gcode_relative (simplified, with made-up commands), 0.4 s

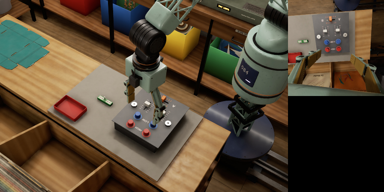R 850 117 220, 0 0 -100, -24 97 0, 130. Base. Camera 1253 761 1154, -35 -56 -75, -87 49 4

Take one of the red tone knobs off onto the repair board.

G91 G1 X-9.0 Y14.4 Z-54.0 A0.1 B0.3 C10.1 S61.5
